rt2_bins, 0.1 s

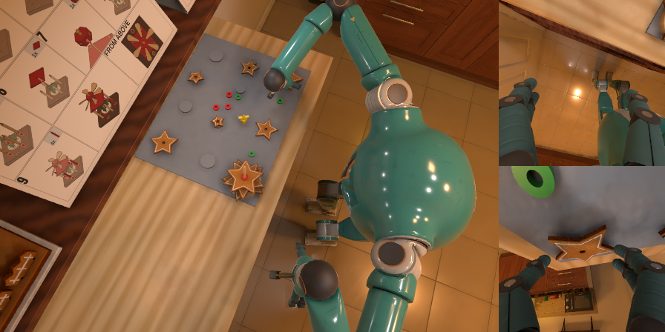R 370 -440 48, -25 -60 -76, 89 -46 7, 94, tips 0 -56 146, 12 55 147, -12 55 147. L 325 296 229, 1 1 -100, 0 -100 -1, 126, tips 0 75 145, 12 -74 147, -12 -74 147. Base. Camera 468 273 1058, 1 -31 -95, -100 -10 2

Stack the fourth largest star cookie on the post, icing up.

0 128 128 128 129 127 127 64 128 128 128 128 128 128 128 128 128 128 128 128 128 128 128 0 128 128 128 128 128 128 128 128 128 128 128 128
